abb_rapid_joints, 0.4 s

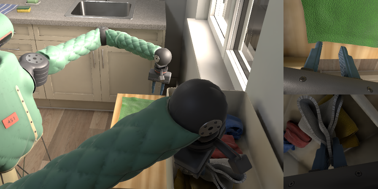R joints 110 40 -75 66 -72 104 55, 905 -311 475, 12 34 -93, -32 -88 -36, 10. L joints 73 81 -67 115 93 -99 -52, 615 523 71, -7 -2 -100, -100 -7 7, 33. Torso joints 462. Camera 897 -751 933, -23 79 -56, 96 29 3
T_ROB_R: MoveAbsJ [110.4,39.7,-75.4,65.8,-71.9,104.3,54.5], vmax, fine, tool0;
T_ROB_R: g_MoveTo 9.6;
T_ROB_L: MoveAbsJ [72.8,80.9,-67.3,115.4,93.0,-98.8,-51.8], vmax, fine, tool0;
T_ROB_L: g_MoveTo 32.9;
Set_torso [462.0];

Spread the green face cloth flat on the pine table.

T_ROB_R: MoveAbsJ [109.7,41.1,-76.0,68.3,-72.7,104.3,54.9], vmax, fine, tool0;
T_ROB_R: g_MoveTo 0.0;
T_ROB_L: MoveAbsJ [73.0,78.3,-66.9,111.8,91.8,-99.9,-46.8], vmax, fine, tool0;
